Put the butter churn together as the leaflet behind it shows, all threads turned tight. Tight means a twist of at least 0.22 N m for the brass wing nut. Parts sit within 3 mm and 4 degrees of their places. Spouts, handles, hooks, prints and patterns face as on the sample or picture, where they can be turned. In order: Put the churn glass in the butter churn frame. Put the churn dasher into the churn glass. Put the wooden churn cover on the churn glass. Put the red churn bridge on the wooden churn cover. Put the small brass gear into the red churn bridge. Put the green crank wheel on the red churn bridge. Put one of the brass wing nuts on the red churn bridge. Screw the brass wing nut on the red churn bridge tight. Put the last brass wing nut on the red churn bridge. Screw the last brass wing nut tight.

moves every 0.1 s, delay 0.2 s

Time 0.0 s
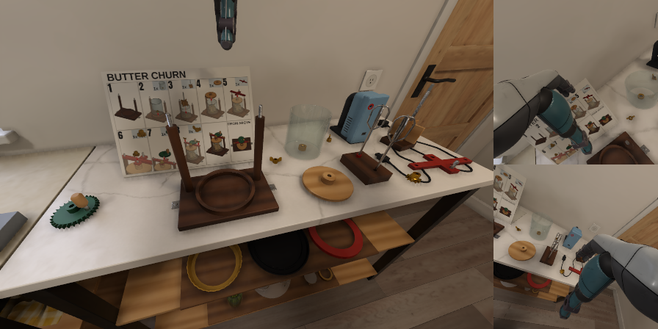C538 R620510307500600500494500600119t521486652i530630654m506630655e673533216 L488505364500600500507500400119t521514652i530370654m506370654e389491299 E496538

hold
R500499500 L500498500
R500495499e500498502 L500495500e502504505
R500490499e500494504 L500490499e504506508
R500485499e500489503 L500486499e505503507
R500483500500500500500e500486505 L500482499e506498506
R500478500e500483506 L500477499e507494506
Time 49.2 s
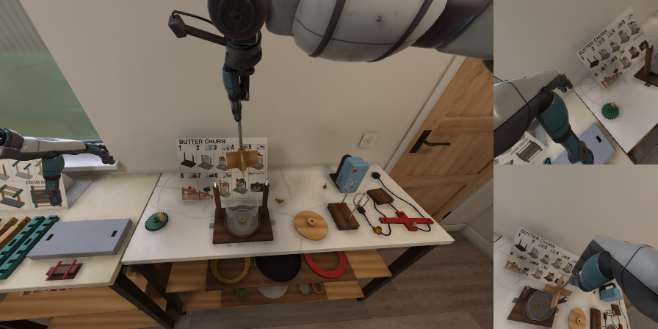C538 R495547366500600500508500600000t522549653i525571654m509556578e607502322 L379590346500600500481500402119t521528643i530356645m506356646e326543217 E496538

R515500501e513505494 B500514500
R516499501t501511497e514506494 B500515500
R516499501e514505493 B500516500
R517501501e515505492 B500517500
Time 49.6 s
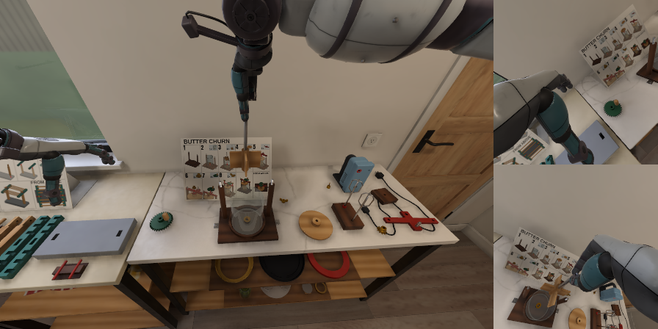C538 R500547367500600500508500600000t522549653i525571654m509556578e612504320 L379590346500600500481500402119t521528643i530356645m506356646e326543217 E496538

R517499501e515504491 B500518500
R517499501e515504491 B500517500
R517501501 B500517500
R517500501 B500516501
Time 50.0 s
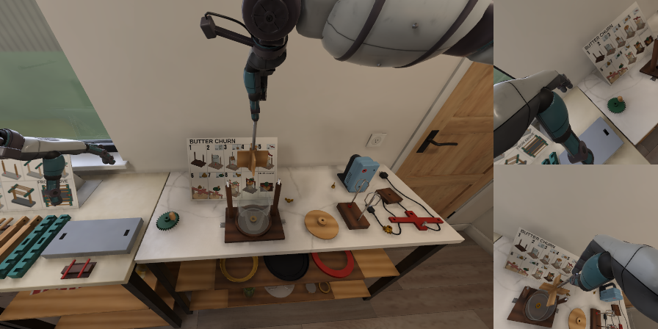C538 R507547368500600500508500600000t522549653i525571654m509556578e618506316 L379591347500600500481500402119t521528643i530356645m506356646e326543217 E496538

R517499501 B500516501
R515499501 B500515500
R514499501 B500514500
R512500501e509506495 B500512500
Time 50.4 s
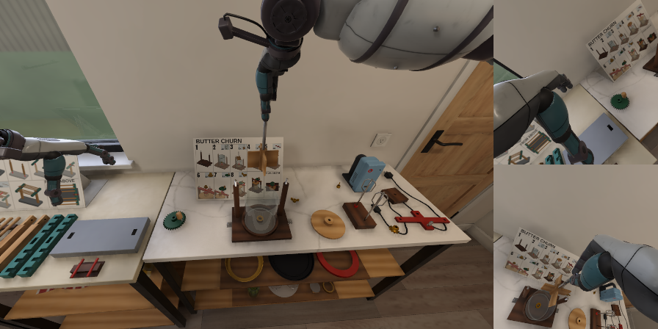C538 R514548368500600500508500600000t522549653i525571654m509556578e624507313 L379591347500600500481500402119t521528643i530356645m506356646e326543217 E496538

R511500501 B500510500
R509501501 B500509500
R508499501 B500507500
R505500500 B500505500
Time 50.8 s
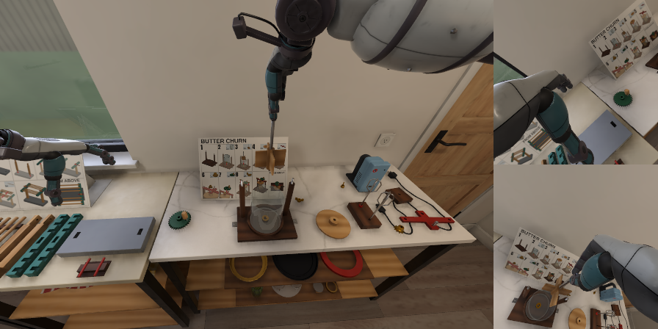C538 R519548368500600500508500600000t522549653i525571654m509556578e628509311 L380591346500600500481500402119t521528643i530356645m506356646e327543217 E496538

R503499499
hold
hold
hold
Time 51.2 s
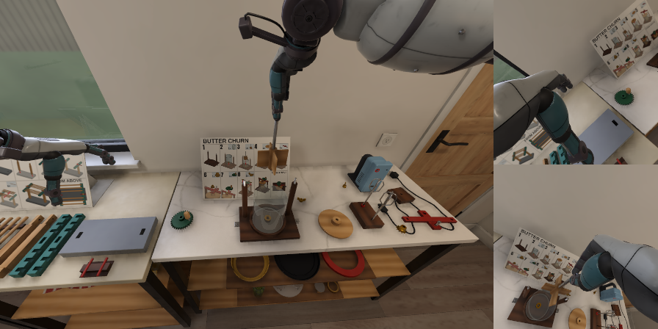C538 R521547368500600500508500600000t522549653i525571654m509556578e629509310 L380591347500600500481500402119t521528643i530356645m506356646e328543217 E496538

hold
R499500500
hold
hold
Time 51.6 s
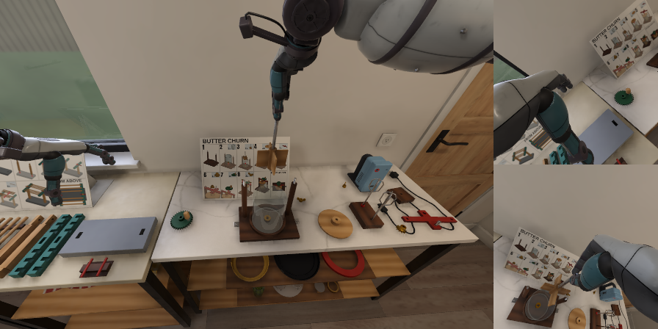C538 R521547368500600500508500600000t522549653i525571654m509556578e629509310 L379591346500600500481500402119t521528643i530356645m506356646e327543217 E496538

hold
hold
E494500
E475502
